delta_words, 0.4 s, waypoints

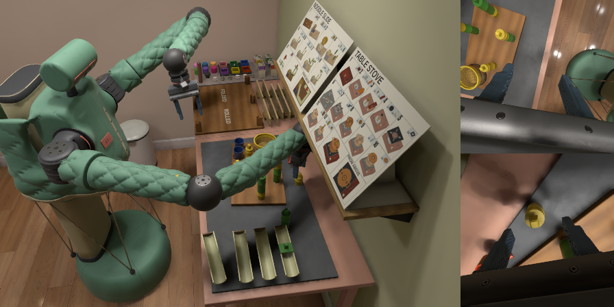R 257 1057 1082, 1 100 0, -54 0 -84, 70. L -182 761 1104, 18 96 -23, -98 17 -9, 66. Camera 1155, -3 66 75, 100 4 0

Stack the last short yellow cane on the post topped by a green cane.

R right 4 down 68 away 3 tipleft 1 L left 1
